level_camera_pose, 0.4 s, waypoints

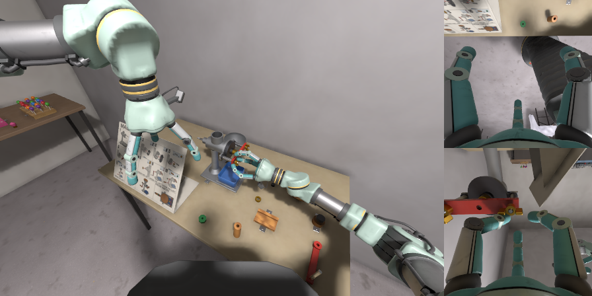R 63 473 481, -86 0 50, -43 -52 -74, 37, tips 0 -23 145, 24 14 146, -24 14 147. L -143 269 289, 0 100 0, 100 0 -1, 142, tips 0 82 147, 71 -41 147, -71 -41 147. Base. Camera 1469, 0 65 76, 100 0 0
R516618370414500550457448426037t500500500i500500500m500500500 L464567322500600500600500499142t500500500i500500500m500500500 B500500500

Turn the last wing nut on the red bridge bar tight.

R515625368414500550460440431041t500493502
